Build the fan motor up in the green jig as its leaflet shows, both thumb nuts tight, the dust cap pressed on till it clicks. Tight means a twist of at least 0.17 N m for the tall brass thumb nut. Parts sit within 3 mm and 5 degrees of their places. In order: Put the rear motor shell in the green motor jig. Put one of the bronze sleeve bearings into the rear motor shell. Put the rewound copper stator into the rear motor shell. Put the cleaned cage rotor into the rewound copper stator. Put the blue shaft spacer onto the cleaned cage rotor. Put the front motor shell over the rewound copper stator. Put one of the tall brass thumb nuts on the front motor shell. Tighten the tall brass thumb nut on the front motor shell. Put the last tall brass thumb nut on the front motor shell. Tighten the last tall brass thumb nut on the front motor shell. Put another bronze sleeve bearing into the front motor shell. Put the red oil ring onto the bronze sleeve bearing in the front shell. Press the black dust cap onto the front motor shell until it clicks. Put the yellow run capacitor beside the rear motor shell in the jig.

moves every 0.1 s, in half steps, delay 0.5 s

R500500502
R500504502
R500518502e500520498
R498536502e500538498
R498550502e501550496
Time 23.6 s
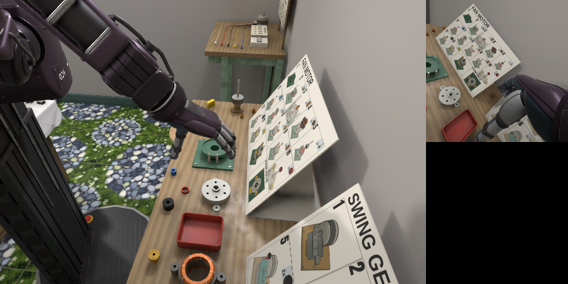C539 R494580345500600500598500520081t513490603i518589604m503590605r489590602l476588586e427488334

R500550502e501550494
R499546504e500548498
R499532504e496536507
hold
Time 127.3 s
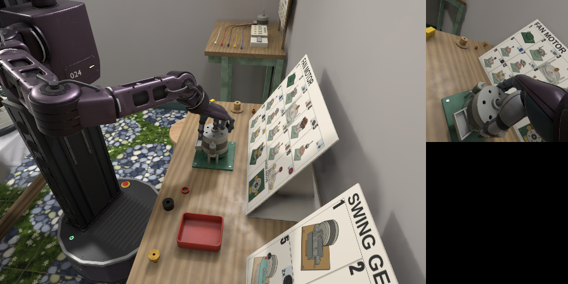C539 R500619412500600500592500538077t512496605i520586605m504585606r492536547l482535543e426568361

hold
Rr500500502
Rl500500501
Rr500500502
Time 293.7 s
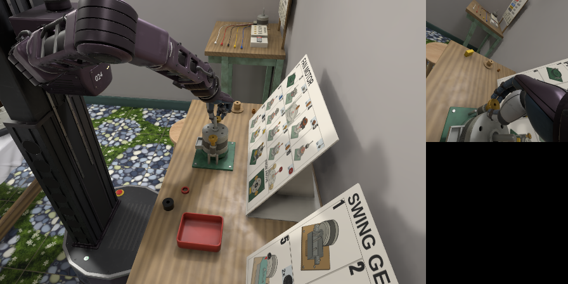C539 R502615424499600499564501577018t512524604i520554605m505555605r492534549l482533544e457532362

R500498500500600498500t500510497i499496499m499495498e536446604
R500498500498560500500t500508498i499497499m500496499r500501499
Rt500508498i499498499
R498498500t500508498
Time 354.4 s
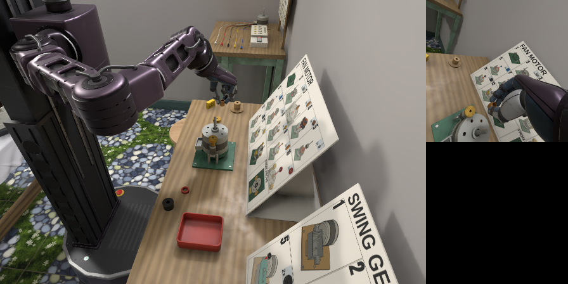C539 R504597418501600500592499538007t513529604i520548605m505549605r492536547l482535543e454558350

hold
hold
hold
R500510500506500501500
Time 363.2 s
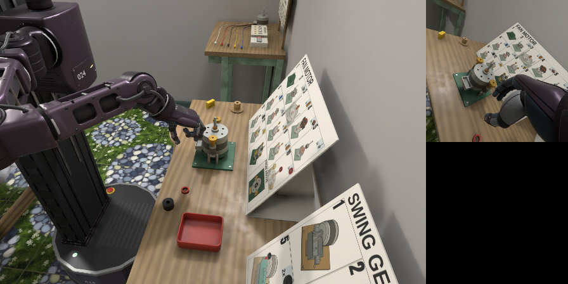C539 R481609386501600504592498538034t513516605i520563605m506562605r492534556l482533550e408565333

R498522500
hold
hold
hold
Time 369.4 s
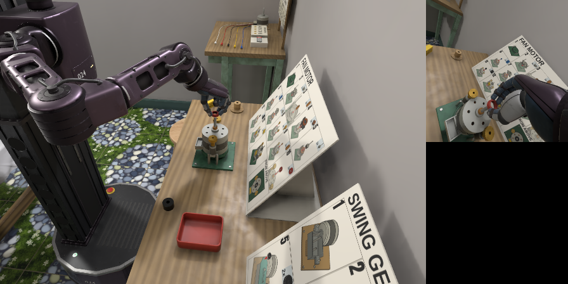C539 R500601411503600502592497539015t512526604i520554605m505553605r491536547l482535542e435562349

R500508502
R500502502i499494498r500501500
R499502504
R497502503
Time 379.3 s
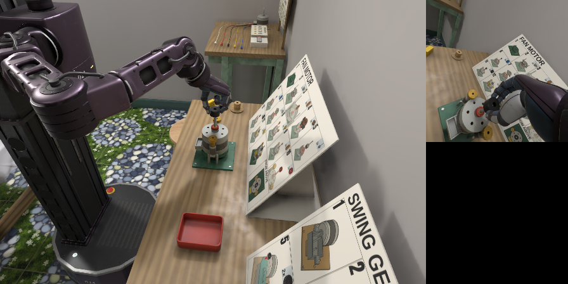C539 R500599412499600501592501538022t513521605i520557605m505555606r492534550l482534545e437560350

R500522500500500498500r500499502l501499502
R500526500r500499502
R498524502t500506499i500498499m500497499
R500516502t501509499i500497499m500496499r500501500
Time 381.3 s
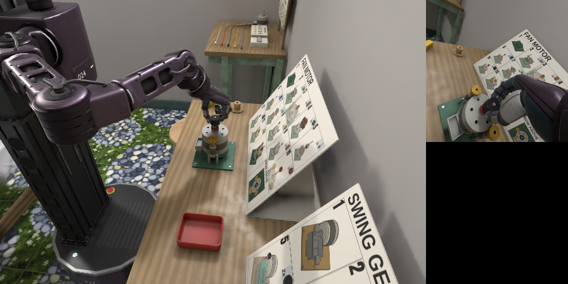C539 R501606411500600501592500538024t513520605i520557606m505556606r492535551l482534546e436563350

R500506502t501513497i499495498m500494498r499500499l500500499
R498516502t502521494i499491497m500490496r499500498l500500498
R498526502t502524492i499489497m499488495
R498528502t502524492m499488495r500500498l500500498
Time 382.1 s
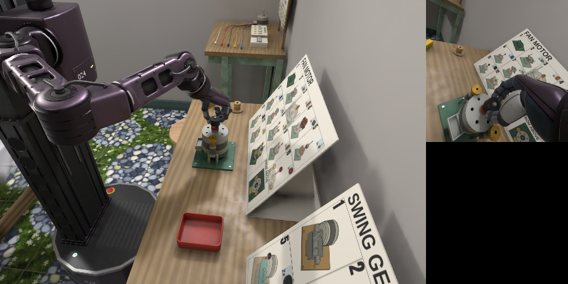C539 R501607411500600501592500538023t513521604i520557605m505555606r492534553l482533548e436564350

R497508503t501517495i499492498m500492497
R498510502r500501499l500501499
R498514502t501518495m500491497r500501499
R500516502t501520494i499491498
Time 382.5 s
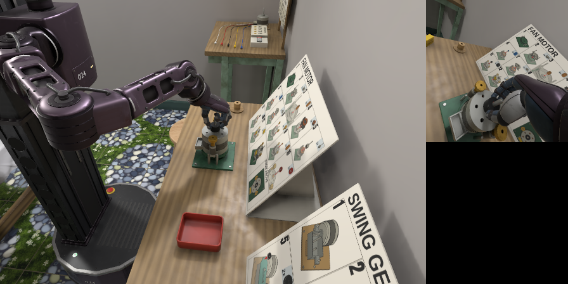C539 R501612411500600501592500538021t513522604i520556605m505555605r491534550l482534545e436566350

R500516502t501521493i499490497m500490496r500501499
R500516502t502522493
hold
Rt502524492i498490497m500490496
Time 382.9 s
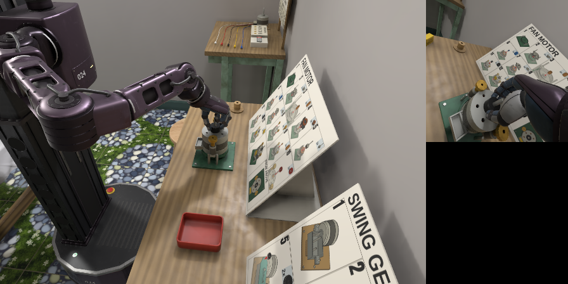C539 R501613411500600501592499538022t513521604i520556605m505555605r492535548l482534544e436567350

Rt502526491i498489497m500489496
hold
hold
R498510502t503525491
R498506502
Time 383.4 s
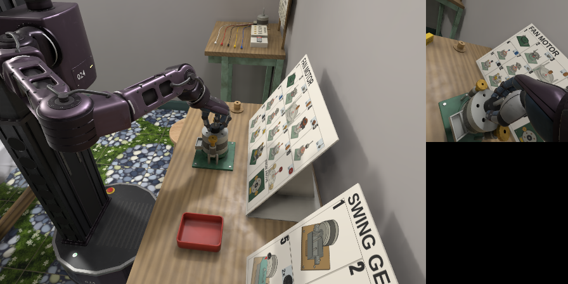C539 R501614411501600501592499538021t513521604i519556605m505554605r492536547l482535543e436567350

R500502502t502523492i499490497m500490496
R500498502
R500494502t502521493m499491497
R500492502i499491498m499491497
Rt501514496i499494498m500494498
Rt501516496i499493498m500493498
hold
R497494503t501518495i499492498m500492497
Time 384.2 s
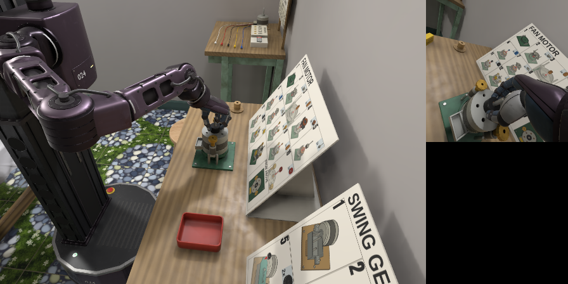C539 R501614411500600501592500538021t513521604i520556605m506554605r492536547l482535543e436567350

hold
Rt501516495i499493498m500493497
hold
Rt500508498i500497499m500496499
Rt500500501i500499500m500499500
Rt500498500i500502500m500502500
Rt500496500i500504500m500504500
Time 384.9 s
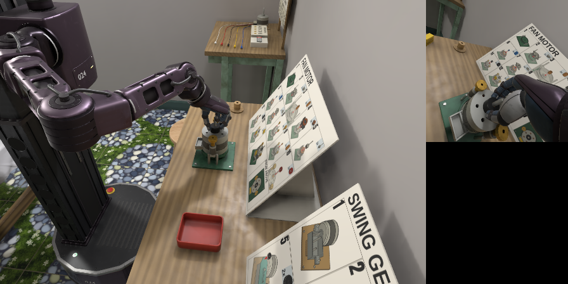C539 R501613411500600501592500538022t513521605i520556605m505555606r492536547l482535543e436567350

Rt500494499i500508500m500509499r500500501l500500501
Rt500495499i500506500m500509499r500497503l500498504
Rt500498499i500503500m500505499r500499504l500499503
Rm500501500r500498504l501498504
Rt500501500m500499500r500500505l501499503
Rl501499503
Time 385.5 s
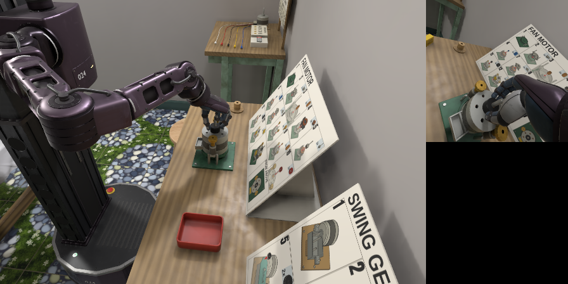C539 R501613411500600501592500538026t513519605i520558605m505556606r492536547l482535543e436566350

R500492502
R500478502r500500502l500500501
R500460502
R498446502
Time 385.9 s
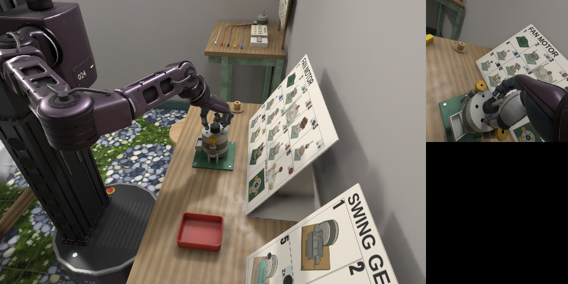C539 R501613411500600501592500538038t513514604i520564605m505565605r492534551l482534547e436567350

R498446502
R498456502e498472500
R497472503
hold
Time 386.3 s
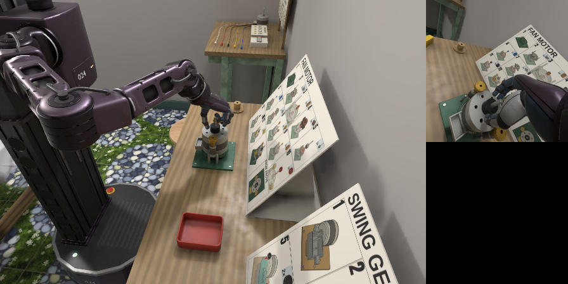C539 R501611411500600501592500538037t513515604i520564605m505564605r492534555l482533550e436566350

hold
hold
hold
Rt500497501i499503501m500496498
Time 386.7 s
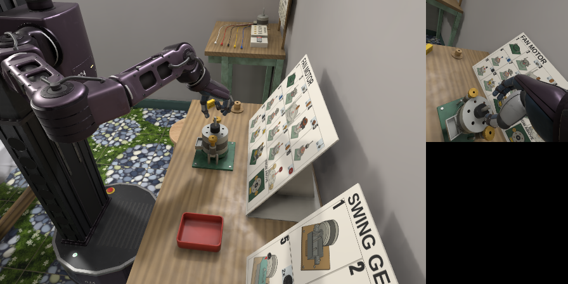C539 R501601411500600501592500538037t513515604i520564605m505564605r492534556l482533550e436561350

Rt500490502i497512502m499483489
Rt500481500i496519500m499477476
Rt500479498i495520497m500479464
Rt500484498i495513497m501490472
Rm501496483
Rm500499493
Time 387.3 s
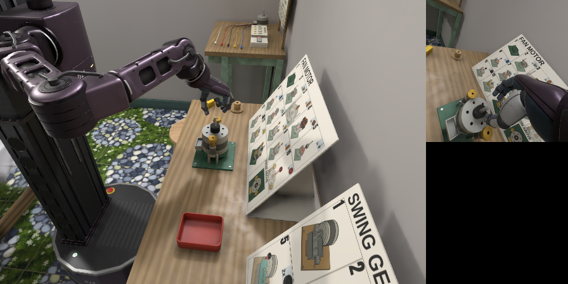C539 R500600411500600501592500538037t513514604i520565605m505563605r492534556l482533550e436560350

hold
R499498504t500505501i500495501
R498490520496496499500t500516501i500489501
R497484542493494496500t500516501i500488501
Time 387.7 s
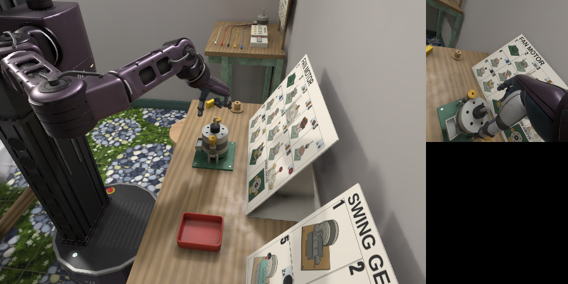C539 R500600411500600501592500538058t513492604i515587604m505537569r492534556l482533550e436560350

R495488571489490495500t500505501i500495501
R494496593485488493500t501517500i501481500m500500498r500500498l500500499
R493506607482486490500t500506500i500495500m501500500r500500499l501500500
R491512613482484490500t501521497i501482498m500500499r500500498l500500499e557484584
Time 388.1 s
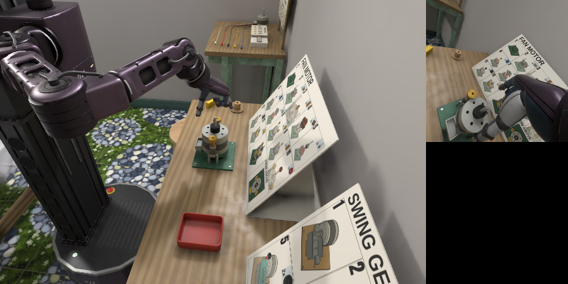C539 R500600412500600501592500538059t513491603i513588604m505536562r492534556l482533550e437560350

R489518614482484490500t499495499i499505499m500500501r500500501l500500501e551468591
R489522612482484490500i499505500e546466598
R488526610482484488500e539468603
R490530608484484488500t500495500e534484608
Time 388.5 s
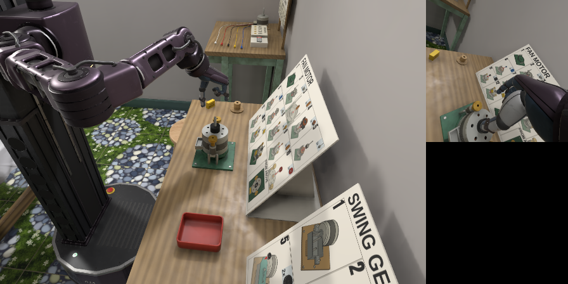C539 R500598423503600494590500544037t513506605i513574606m505536562r492534555l482533550e444558357

R490536608485484486500e527500608
R489544604485484486500
R488552600485484486500e514542602
R490558592485484486500e508572592
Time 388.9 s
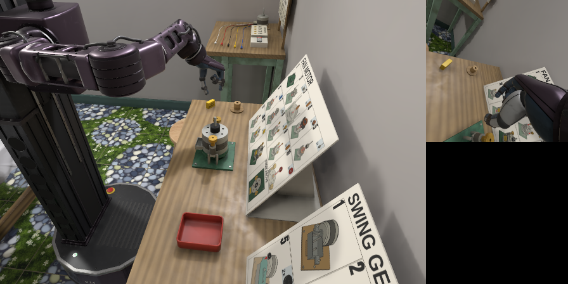C539 R499601445511598482584501554028t513512604i513568605m505536562r492534555l482533550e455553376

R492564574487486487500
R494564556488488487500e494590554
R495554534492490490500e491586531
R497542516495494495500e490574510
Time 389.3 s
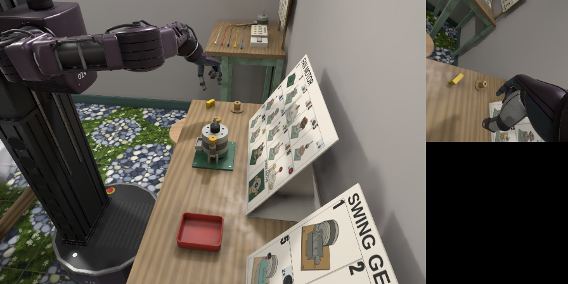C539 R498609466522594472578500563034t512507604i512571606m505536562r492534555l482533550e460552398

R499524504
hold
hold
hold
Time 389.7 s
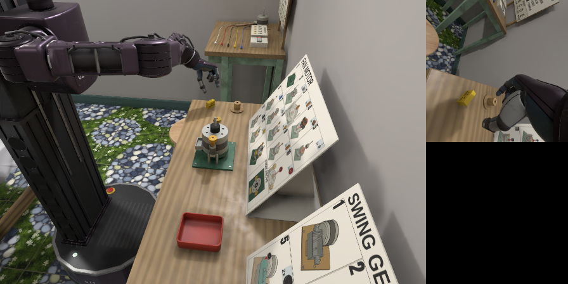C539 R497621482533588466571501570034t513507604i512571606m505536562r492534555l482533550e461566414

hold
hold
hold
R498498498
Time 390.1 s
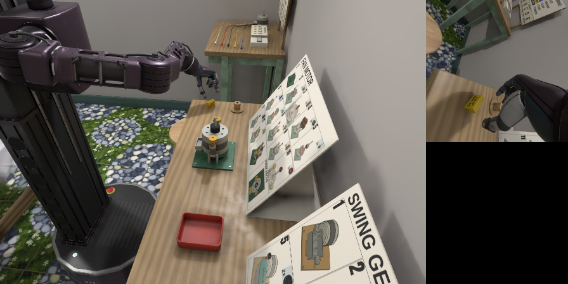C539 R496626484536587465570501572034t513507604i512571606m505536562r492534555l482533550e460576416

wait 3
R495514503e496520499
R493528503500500498500e492540500
R493536503e489544502
R498534502e488542499
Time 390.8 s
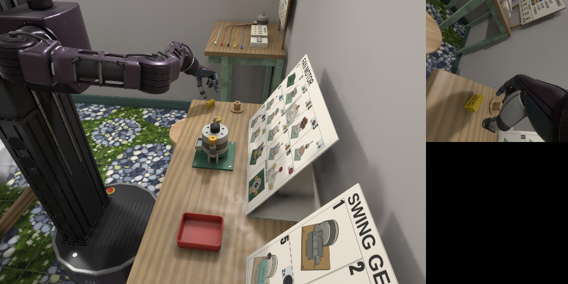C539 R496626484536587465570501572034t513507604i512571606m505536562r492534555l482533550e460576415

R498530502e489536502
R498524502e489532502
R498514502e494516501
hold
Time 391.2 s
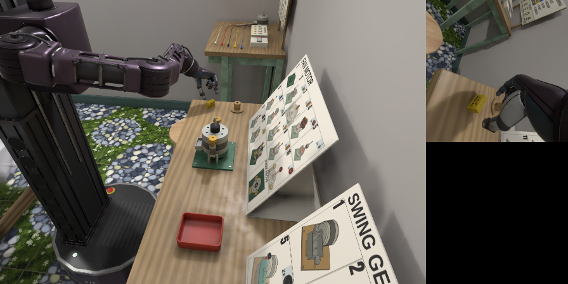C539 R496629484536587465570500572034t513507604i512571606m505536562r492534555l482533550e459579415

hold
hold
hold
R500498502500502500500t500506500i500490500
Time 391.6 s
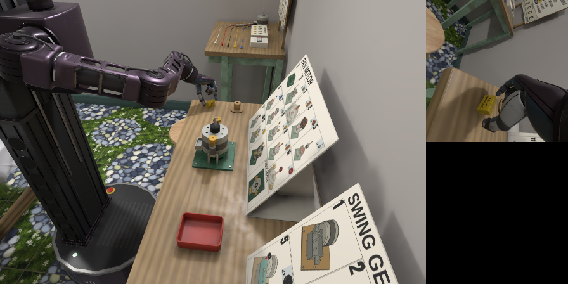C539 R496635484536586465570500572034t513507604i512571606m505536562r492534555l482533550e457587416

hold
R498498502500502500500t500506500i500496500
Rt500504500i500498500
Rt500504500
Rt500502500i501495499
Rt501514497i502483496m500500498r500500498l500500498
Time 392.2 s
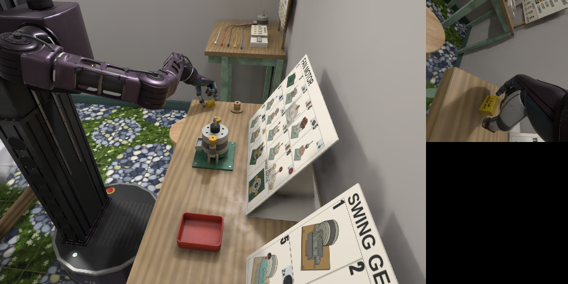C539 R496636484536586465570500572032t513508604i512569606m505536562r492534555l482533550e457587416

Rt502524494i503474492m500500497l501500498
Rt502525493r500500497
Rt501522495i503479494m500500497l501501498
Rt501516496i503485496r500500498
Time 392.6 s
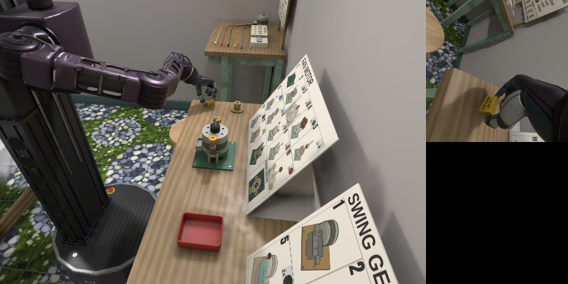C539 R495636484536586465571500571023t513515604i512563606m505536562r492534555l482533550e457587416

Rt500512498i502489498m500500497r500500498l500500498
Rt500508499i501492499r500500498l500500498
R494490499t500505499i500495499m500500497r500500498
R482472496500496500500t500504499i500496499m500501499r500501498
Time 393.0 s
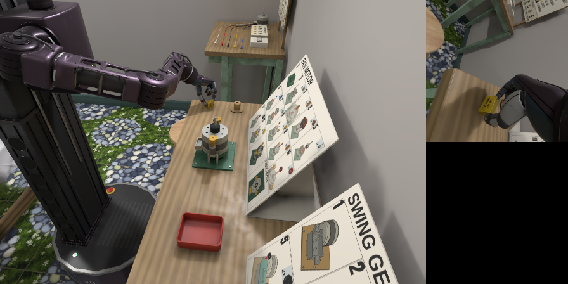C539 R495636484536586465571500571020t513516604i512559605m505536560r492534553l483533548e457587416

R469454483500490500500t500503500r500501499l500501500
R457446464500484500500t501502500i501497500m500500502r500501501l500500501e517460442
R452448440500480500500t501508499i501493499e518442420
R451454417500476502500t501512498i501490498m500499500r499500500l500500499e511438396
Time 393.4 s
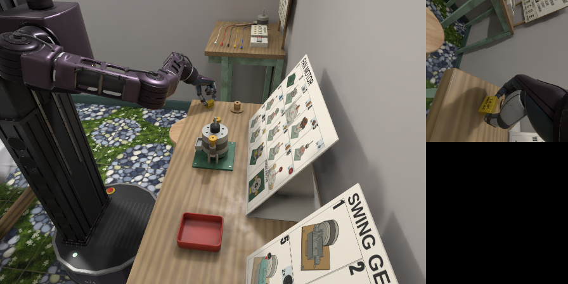C539 R495636484536586465571500571020t513516604i513560605m505537557r492534551l483533546e457587416

R456460402500474502500t500511498i501491498m500500498r499500498e496452378
R464468394500474502500t500508499i501492499e481462371
R471472389500474502500t500506499i501494499m500501499r500501499l500501499
R478478389498472502500t500504499i501495499
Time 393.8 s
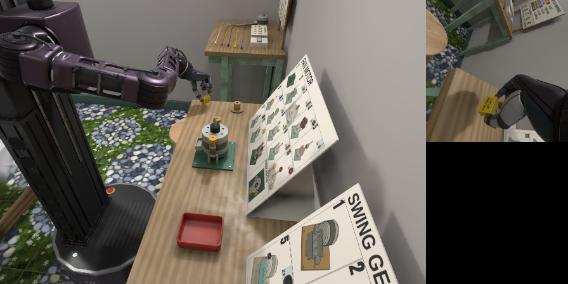C539 R490628481538586467566499575022t512514604i512561605m505537556r492535550l482534545e458583410

R482484387498472500500t500503500i501496500m500500502r500500501l500500501
R489488385500472500500r500499502l501499502
R494492386500474502500t500507499i500494499
R502496388500474502500t500506500i500495499e404456397
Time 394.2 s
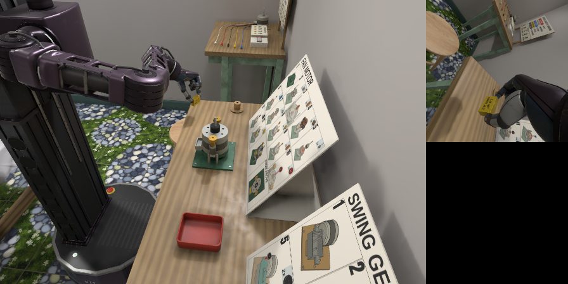C539 R482620463543587475552499586021t513515604i512560605m505537555r491535549l482534545e458573387

R511502396498474502500t500504500i500496499m500500501
R524508409500478500500r500500501
R531512433500482500500t500503499i500497499m500500502l500500501
R531516460500488500500r500500502
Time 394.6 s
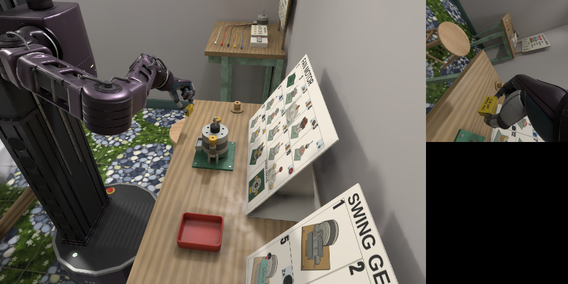C539 R478616440548586483534500594022t513514604i513561606m505537556r491535550l482534545e445568360

R522514482t500502500i500498500m500500502l500500502
Rt501506500i501496500
R502502500t501510499i501491499l501500500
Rt501512498i501488498m500500497r500500498l500500498
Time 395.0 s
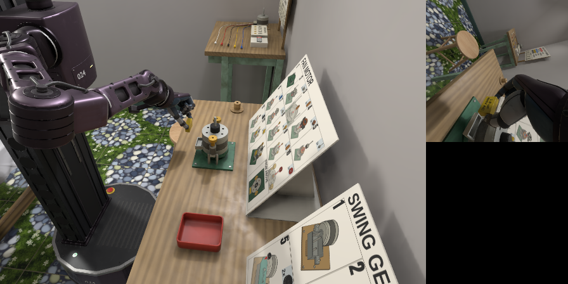C539 R479616422549587490519500598022t512514605i512561606m505537557r492534551l482534546e428560343

Rt500508498i501491498
Rt500505499i501494499r500500498l500500498
Rt500504499i501495499r500501498
Rt500504500i500497500r500500499
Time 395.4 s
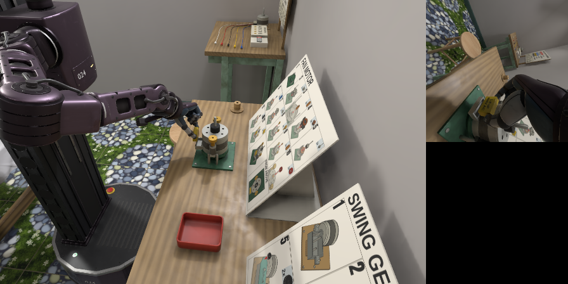C539 R485619414550587494512500599022t513514605i512561606m505537559r492534553l482533548e427558342

Rt500503500m500500501r500500501l500500501
Rm500500502
Rt500502500i500497499m500500503r500500502l500500502
R499500504r500500502
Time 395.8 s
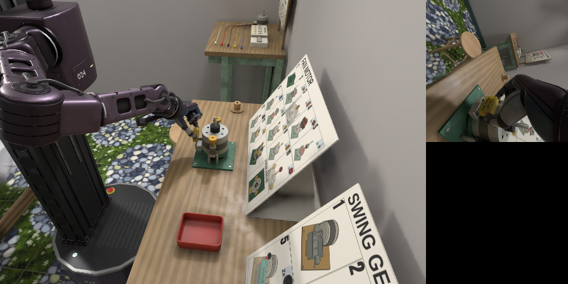C539 R485619414550587494512500599021t513515604i512560606m505537556r492534551l482534546e427558342

R497500505m500500502l501500502
Rt500502500r500499502
Rt500505499i501496499
Rt500507499i501495499r500500499l500500499
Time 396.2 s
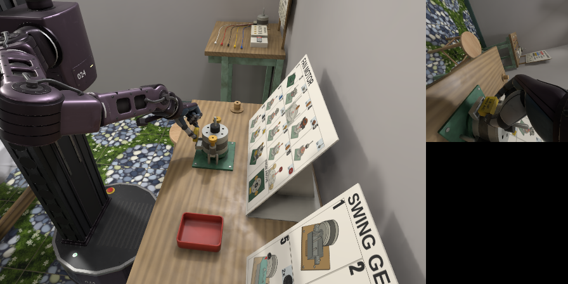C539 R485619414550587494512500599022t513514605i512561606m505537557r492535551l482533546e427558342

Rt501508499i501494499m500500498l500500498
R500500502500500498500t501511498i501490498m500500497r500500498
R500504502503500488500t501514497i502486497r500500498l500500498
R500506502505500477500i502487498m500500497r500500498
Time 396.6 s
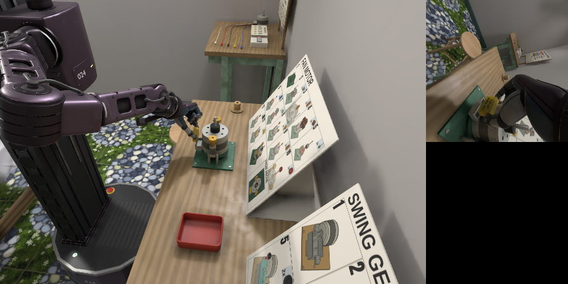C539 R485619414550587494512500599022t513514605i512561605m505536559r492534553l482533548e427558342

R500508500506500471500t500511498i501488498r500500498l500501498
R500508500507500469500t501509499i501490498m500500498r500500498
R500508502507500469500t500507499i500492498m500501498r500501498l500501498
R498510502505500470500t501505499i501494499m500501499
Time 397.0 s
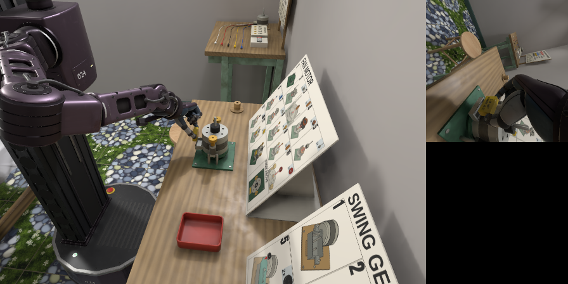C539 R485619414550586494512500599021t513515604i513561605m505537558r492534552l482533547e427558342

R498510500502500480500t500504500i500496500m500500501r500501500l500500501
R498508500t500503500i501497500m500500502r500500502
R500504502m500499503l501499502
R500504502t500503499m500500503r500500502l501499502
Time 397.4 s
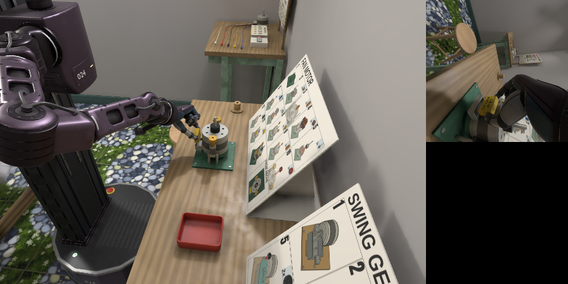C539 R486621414564576497511494599020t513516604i512561605m505537555r492534550l482534545e422568339

R496502499t500502499i500497499m500500503r500500502
R494500499t500502500r500500502l500500502
R498498502498500510500m500500502r500499502
R503500503496500520500t500508499i500495499
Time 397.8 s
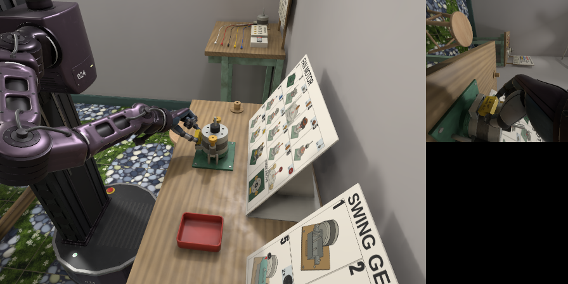C539 R486622414575567499510490599022t513515605i512561606m505537555r492535549l482534545e417576338

R509500504494500525500t501513498i501490498m500500499r500500499l500500499
R509500504494500527500t501515497i502487497m500500497r500500498l500500498
R509500504494500527500t501513498i502488498
R507502504494500525500t500510498i501490498m500500497r500500498l500500498e540446521
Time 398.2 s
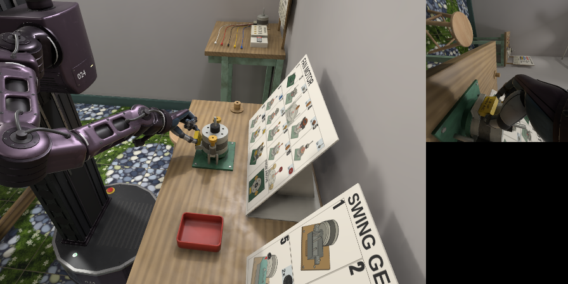C539 R485623413575567499510490599022t513514604i513561605m505537558r492535552l482533547e416576338

R507504504495500521500t501508499i501491499r500500498
R505504503497500516500t500506499i500493499m500500498l500501498
R503504503t500504499i500495499r499501499l500501499
R500504502499500504500t500503500m500500501l500500501
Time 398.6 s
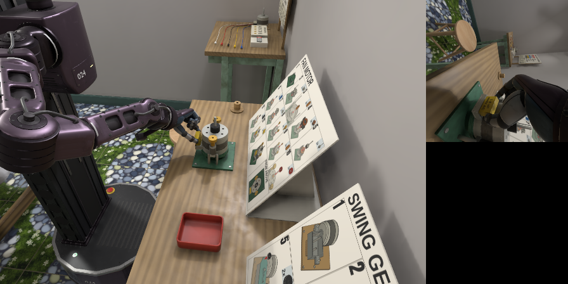C539 R486623414563577497512494599020t513516604i512561605m505537558r492534552l482534547e422568340

R500504502t500503500i501497500m500500502r500501501
R500504502i501497500m500500503r500500502l501499502
Rt500505499i501496499
Rt500504499i500496499
